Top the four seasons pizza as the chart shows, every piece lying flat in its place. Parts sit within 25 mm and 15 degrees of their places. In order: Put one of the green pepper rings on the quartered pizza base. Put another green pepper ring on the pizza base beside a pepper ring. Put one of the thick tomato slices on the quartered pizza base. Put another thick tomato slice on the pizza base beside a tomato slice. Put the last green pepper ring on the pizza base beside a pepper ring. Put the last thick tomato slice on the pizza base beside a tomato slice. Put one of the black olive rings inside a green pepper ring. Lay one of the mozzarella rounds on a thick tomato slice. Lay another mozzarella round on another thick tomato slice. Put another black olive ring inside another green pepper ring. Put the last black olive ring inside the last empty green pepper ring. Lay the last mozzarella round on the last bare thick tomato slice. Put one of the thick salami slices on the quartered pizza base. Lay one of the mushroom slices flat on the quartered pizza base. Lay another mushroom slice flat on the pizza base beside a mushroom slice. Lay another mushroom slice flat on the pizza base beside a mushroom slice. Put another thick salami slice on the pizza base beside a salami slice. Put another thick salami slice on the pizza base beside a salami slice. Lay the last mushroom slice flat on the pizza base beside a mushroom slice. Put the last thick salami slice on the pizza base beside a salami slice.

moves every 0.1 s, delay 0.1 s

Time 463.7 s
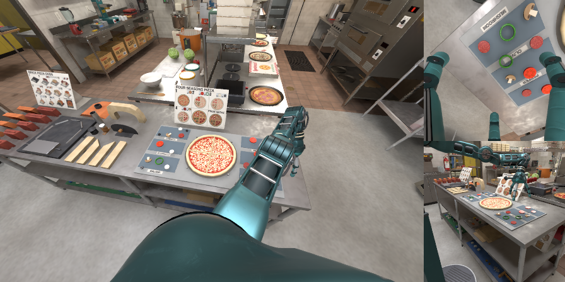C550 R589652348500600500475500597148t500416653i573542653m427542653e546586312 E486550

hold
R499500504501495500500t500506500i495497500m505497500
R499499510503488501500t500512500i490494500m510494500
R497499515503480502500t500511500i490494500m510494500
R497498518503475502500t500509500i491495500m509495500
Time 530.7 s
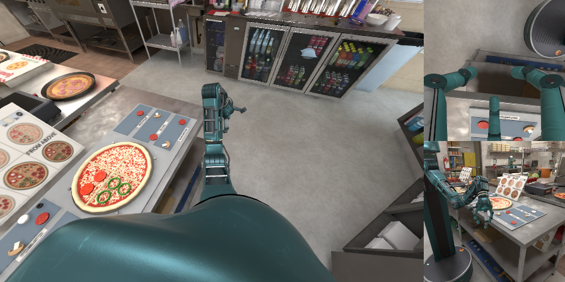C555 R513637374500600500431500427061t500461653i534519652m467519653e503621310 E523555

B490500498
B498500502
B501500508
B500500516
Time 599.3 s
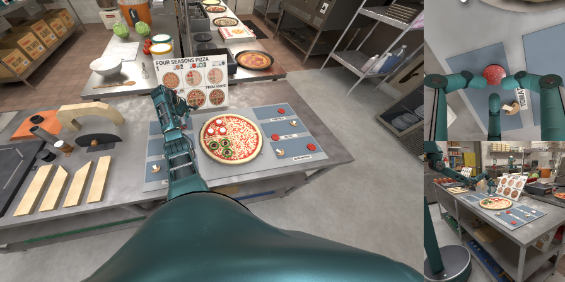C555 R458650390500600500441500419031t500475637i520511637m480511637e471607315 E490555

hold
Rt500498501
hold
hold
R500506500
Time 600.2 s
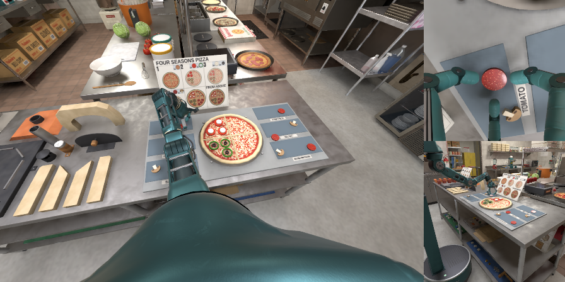C555 R458656389500600500441500419052t500466640i530517639m470517639e471607315 E490555

R500512500
hold
Rt500499500
hold
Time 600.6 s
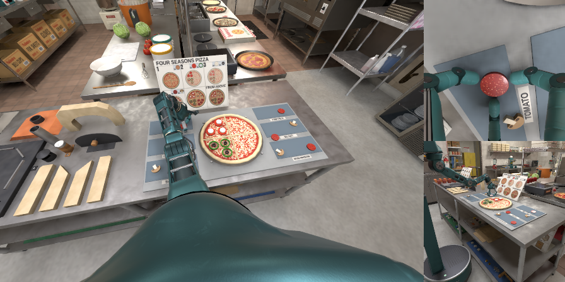C555 R457659390500600501441500419052t500466639i530517639m470517639e471608315 E490555

Rt500502498i498499498m502499498
Rt500505498i496497498m504498498
Rm504498498
Ri496498499m503498499
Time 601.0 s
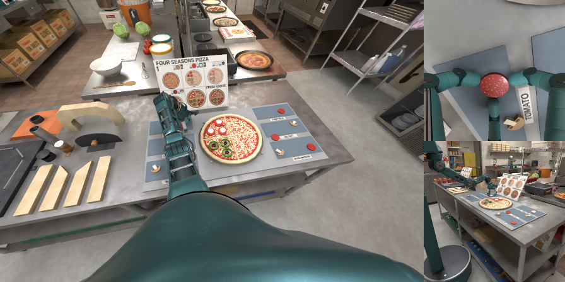C555 R457659390500600500441500419046t500469637i527516637m473516637e471608314 E490555

Ri495497500m505497500
Rm505497500
Rt500496501i501500500m505497500
R500502500t500503499i498499499m501499499
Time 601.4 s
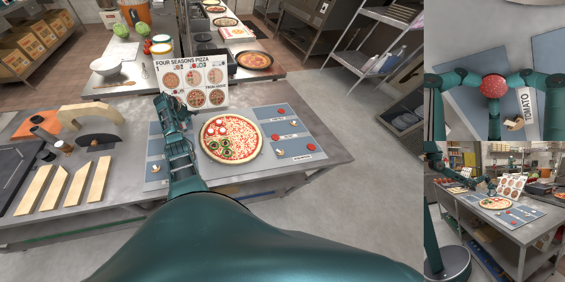C555 R457659390500600500441500419040t500470637i524514637m477513637e471608314 E490555

Rt500506497i496497497m503498497
Rt500507498i493496497m505497497
R500501500m505497497
R500497500
R500492500
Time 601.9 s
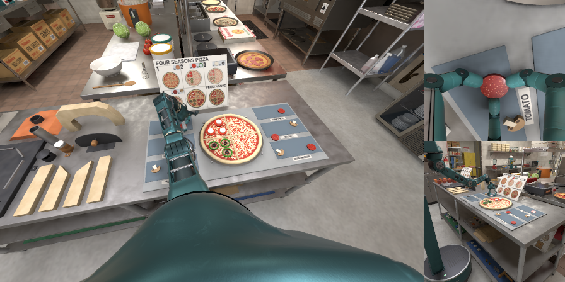C555 R457660390500600500441500419037t500472636i523514636m478513636e471608314 E490555

R500485500
R500480500
R500482500
R500487500
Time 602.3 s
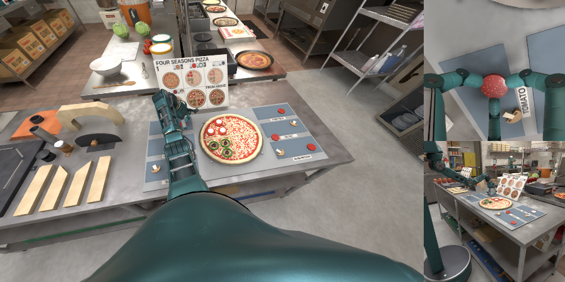C555 R457655389500600500441500419037t500473637i523513636m478513636e471608314 E490555

R500494500
hold
hold
R506496498500501500500i495498498m505498498
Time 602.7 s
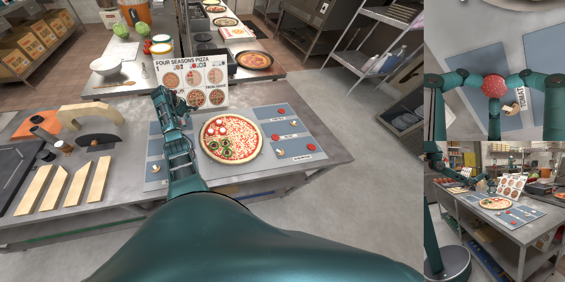C555 R457651389500600500441500419036t500473637i523513636m478513636e471607315 E490555

R513493495500502500500i495499498m505498498
R524492491500503500500i495499498m505498498
R533492487499504500500i495499498m505498498
R542493484499505500500i495499498m505498498
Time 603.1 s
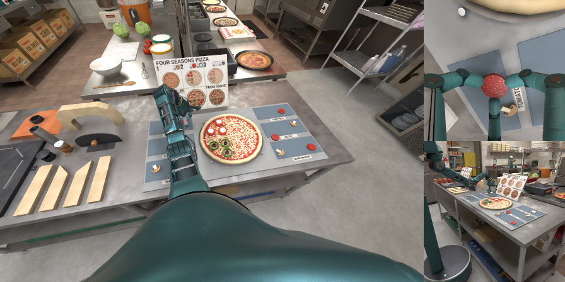C555 R463649388500600500439500421036t500473637i523513636m478513636e473610314 E490555

R547495482499506500500i495499498m504498498
R549497481500507499500i494499498
R550497481500507499500i494499498m505498498
R550498481499507499500i494499498m505498498
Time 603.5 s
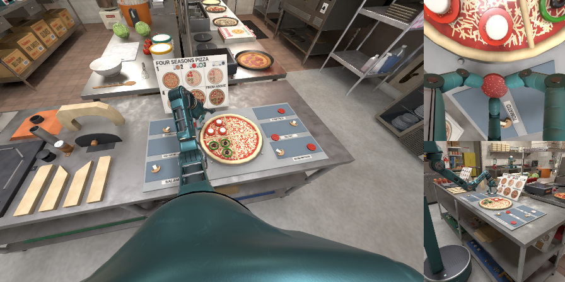C555 R481646380500600500433500426036t500473637i523513636m478513636e483619310 E490555

R549498481499507500500i495499498m505498498
R549499481499507500500i495499498m505498498
R550500481500508500500i494499498m505498498
R550501481500509499500t500503498i494499498m505498498
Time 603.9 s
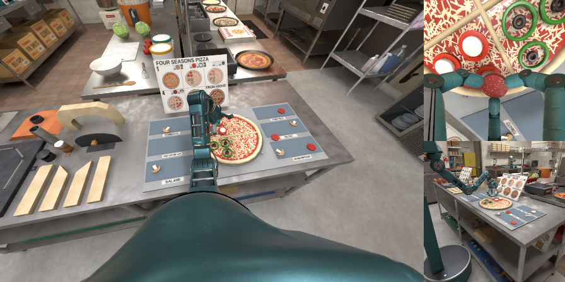C555 R502646372500600500425500433036t500473637i523513636m478512636e493625306 E490555

R550501480499509499500i494499498m505498498
R549501481499509500500i494500498m505498498
R549502481500509500500i494500498m505498498
R548504481500509499500i494500497m505498497
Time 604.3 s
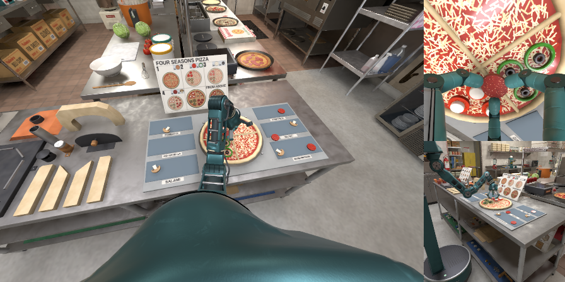C555 R523646364500600500417500444036t500473636i522513636m479512636e503628302 E490555

R547505482500509499500i494500497m505498497
R542507484499508500500i494500497m505498497
R535511486499507500500i495500498m505498498
R522516491500505499500i495500498m505498498
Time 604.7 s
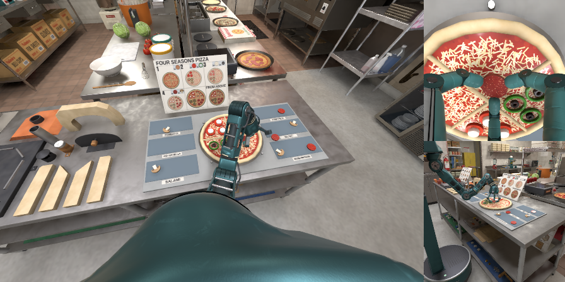C555 R541648357500600500412500453036t500473636i522513636m479512636e512630298 E490555

R511519496i495500498m505498498
R504517499500501499500i494500498m505498498
R501512499i496500498m504499498
R500506500t500501499i499500499m501500499
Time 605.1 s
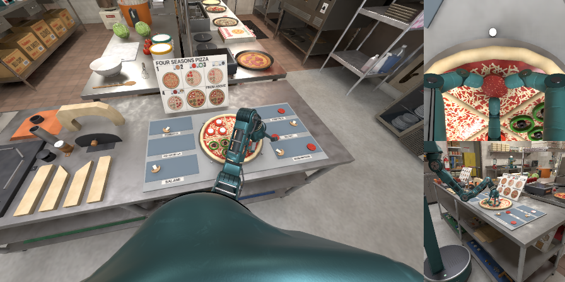C555 R549655354500600500409500459036t500473636i522513636m479512636e514632294 E490555

Rt500499500i501500500m499500500
Rt500498500m499501500
Rt500498500i501501500m498501500
Rt500497500i502501500m498501500
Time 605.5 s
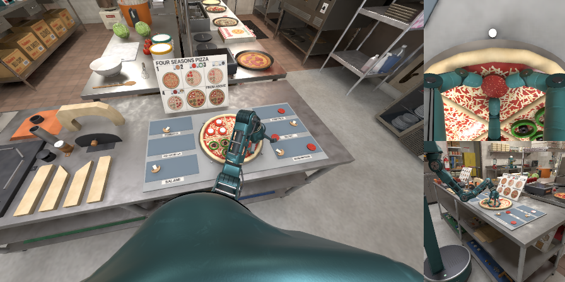C555 R549657354500600499409500459039t500471636i524514636m477513636e514633293 E490555

Ri503501500m498501500
Rt500499500i502501500m497502500
hold
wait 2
R500493499504500499500
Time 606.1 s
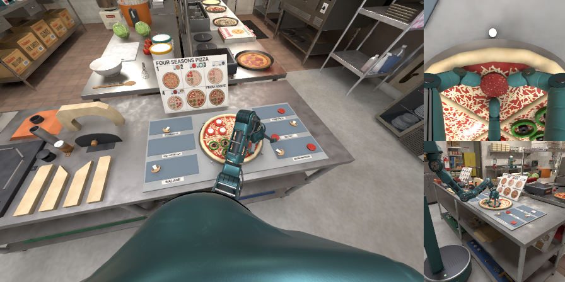C555 R549657354501600500409500459045t500469636i526515636m474515636e514633293 E490555

R499485499508501497500i501501500
R497475500514508495500
R493469501519516494500
R485470501524520495500
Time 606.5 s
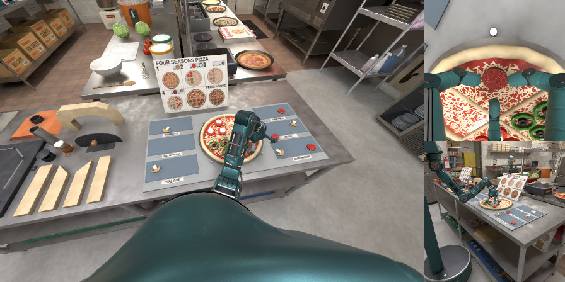C555 R549651354505599511407508464046t500469636i527516636m473515636e512634291 E490555

R477477501526520497500
R471484500527518500500
R470490498527517503500
R469493497527516507500
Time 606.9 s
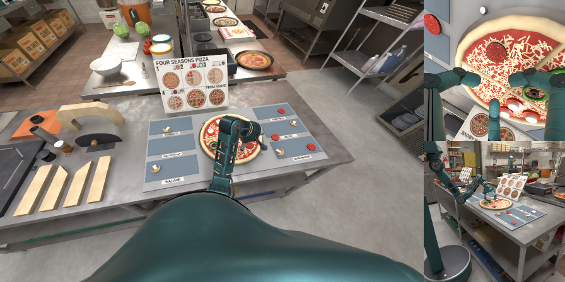C555 R541640356517589543402520496046t500469636i527516636m473515636e505639284 E490555

R469495497526516511500
R468496496523516516500
R467497496521516520500
R467497496519515522500
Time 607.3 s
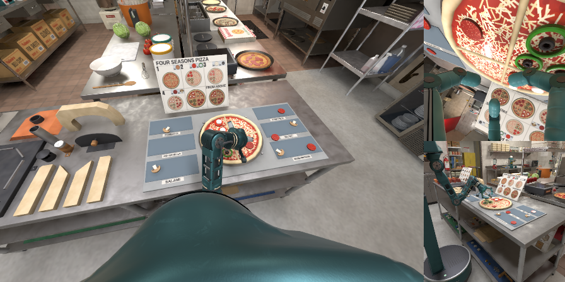C555 R527637355519570569403502525046t500469636i527516636m473515636e498644274 E490555

R468498495518513524500
R469499494518511526500
R471499494517510527500
R472500494516509528500
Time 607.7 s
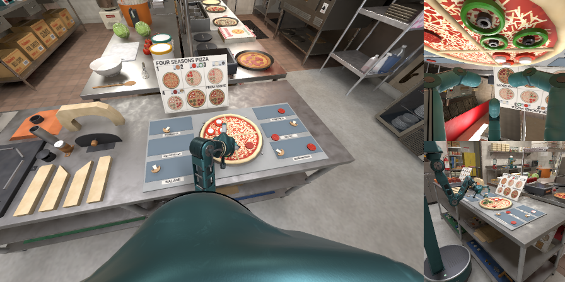C555 R514636353513554583416462538046t500469636i527516636m473515636e496646267 E490555

R472500494515507529500
R472500493512506530500
R472499493510505531500
R473500493507504532500
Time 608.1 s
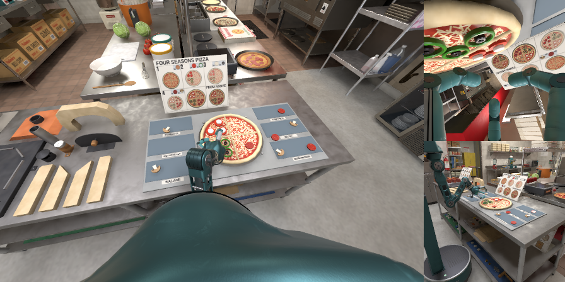C555 R503635351505540591440428535046t500469636i527516636m473515636e496648259 E490555

R473500493504503533500
R473500492501503533500
R473500492498503533500
R473500492495502533500
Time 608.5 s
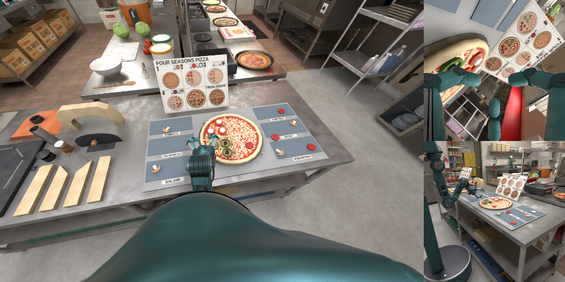C555 R489635347493532595487406531046t500469636i527516636m473515636e497648254 E490555

R472500492493502532500
R472501491491503531500
R472501491488503531500
R473501490485503530500
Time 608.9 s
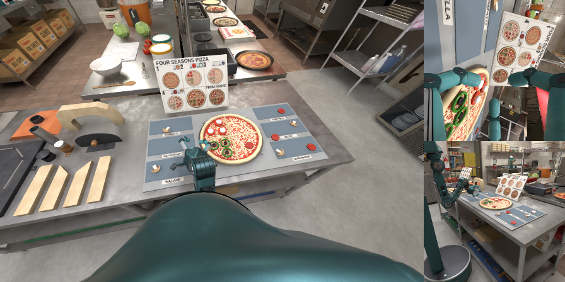C555 R477635344482535592532414539046t500469636i527516636m473515636e497648253 E490555

R473500490483504528500
R472501490481505526500
R472501490479506524500
R471502489477508523500
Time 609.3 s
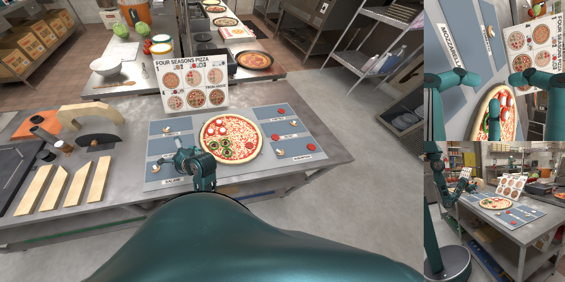C555 R467636340473544585562440551046t500469636i527516636m473515636e497648255 E490555

R471502488476509520500
R472503487473510515500
R473503488471510510500
R474504489470511505500
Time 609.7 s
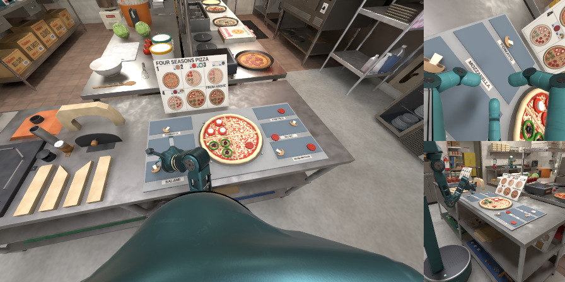C555 R454637334466562571581481555046t500469636i527516636m473515636e495647261 E490555

R475505489469512501500
R474507488470513498500
R473510486471514495500
R474514486473516493500
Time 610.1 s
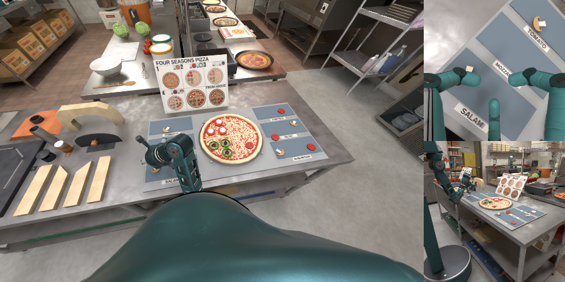C555 R442640328474588540591509540046t500469636i527516636m473515636e487643274 E490555

R477517488476516491500
R484517492482512491500
R490514496487508492500
R496508499494504496500
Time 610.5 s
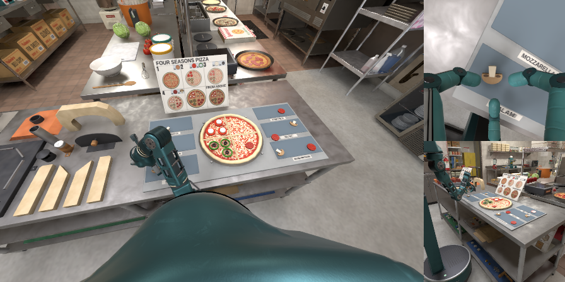C555 R434646323489598514598508518046t500469636i527516636m473515636e478639280 E490555

R500503500498502499500
R501500500
hold
R500501500
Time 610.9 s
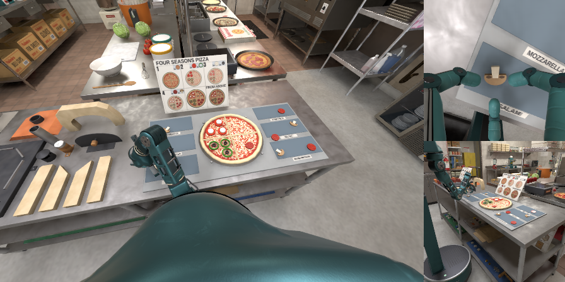C555 R432649322495600505599504512046t500469636i527516636m473515636e477639281 E490555

R500507500499499499500
R500513500498499498500
R500518500498500498500
R500520500497500498500
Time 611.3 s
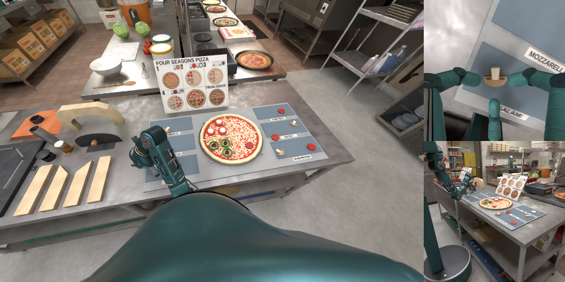C555 R432652322497600504599503513046t500469636i527516636m473515636e477639280 E490555

R499517499498500498500
R499511500499500498500
R500506500
hold
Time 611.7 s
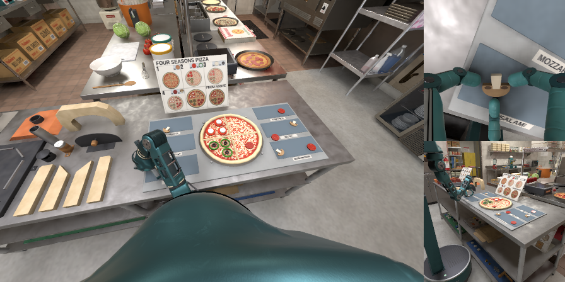C555 R432659322500600501599500513046t500469636i527516636m473515636e478640278 E490555

hold
Rt500501500i498499500m502499500
Rt500503500i496498500m504498500
Rt500506500m504498500
Ri496498500m504498500
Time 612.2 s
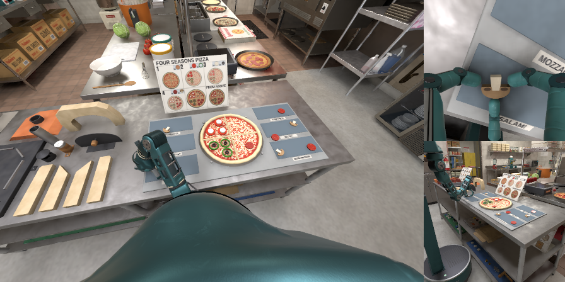C555 R432659322500600501599500513044t500470636i527515636m474515636e478640278 E490555

Rt500504500i496498500m504498500
Rt500503500i496498500m504498500
Rt500503500i496498500m501500500
Rt500499499i499499499m502499498
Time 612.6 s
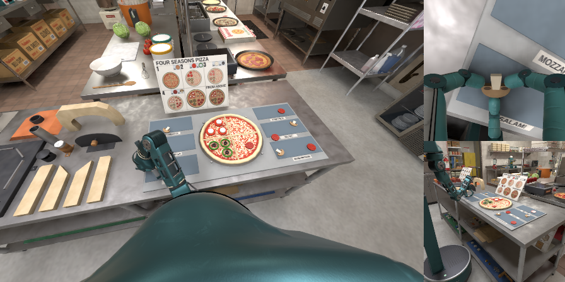C555 R432659322500600501599500513034t500475636i522513636m478512637e478640278 E490555

Rt500501498i497498498m505497497
Ri496498497m506496496
Rt500503499
Rt500503499i496498498m505497498
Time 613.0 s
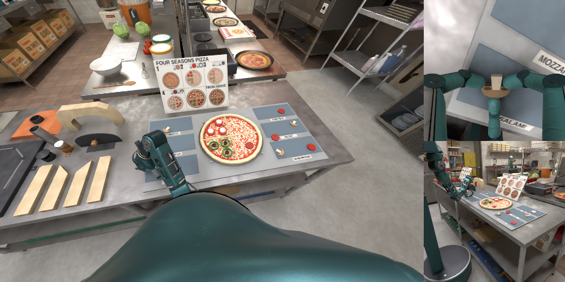C555 R432659322500600501599500513031t500476635i520512636m480512636e478640278 E490555

R500499500
R500496500
R500491500501500501500t500502499i498498499m504497499
R500485500502500502500t500501499m503498499
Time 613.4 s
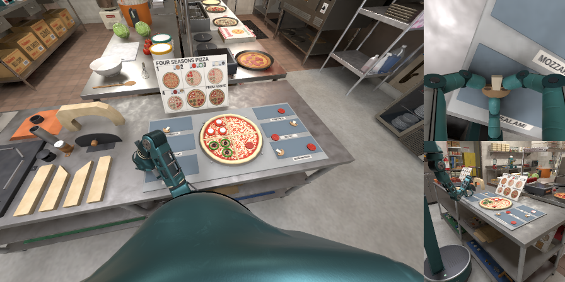C555 R432659322500600501599500513030t500476636i519511635m480511636e478640278 E490555

R500482500502500502500i499499500
R500484500502500502500m503498499
R500488500
Rt500501500m503498499
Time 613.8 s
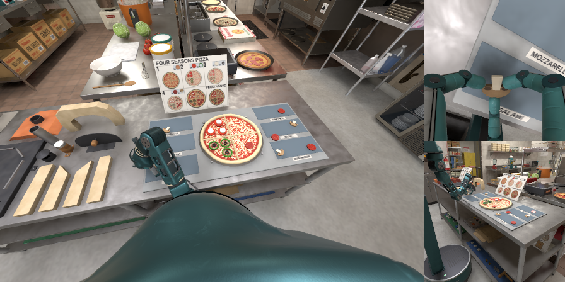C555 R432652322497600504599502513030t500476635i520511636m480511636e477639280 E490555

hold
Rm503497498
Ri498498499m503497498
R501499500501499501500i498498499m502497498
